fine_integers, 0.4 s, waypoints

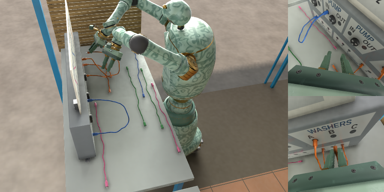R 625 -97 207, 63 12 -76, 20 -98 0, 11. L 515 122 235, 42 48 -77, 75 -66 0, 31. Base. Camera 386 1255 1157, -6 -70 -71, -100 5 3
62465,-9742,20717,-28754,-2845,-10541,1141,51485,12165,23476,-24759,-11197,-8880,3050,0,0,0

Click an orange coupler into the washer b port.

65530,-9039,20809,-28565,-2811,-10974,43,51516,12186,23454,-24762,-11196,-8875,3050,-13,0,0
